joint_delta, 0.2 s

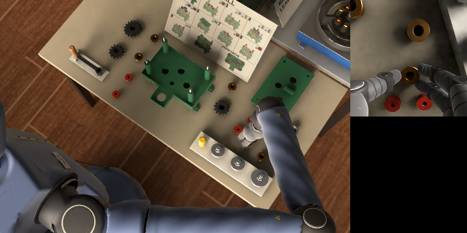R joints 95 59 -123 107 -62 -6 -18, 655 -443 785, 0 0 -100, -90 44 1, 26, tips 0 -25 176, 15 25 178, -15 23 178. Torso joints 740. Base. Camera 196 -504 2509, 19 20 -96, 59 -81 -5

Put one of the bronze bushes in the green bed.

R507503503505491503502485t500508497i500492498m500495499 B500500500
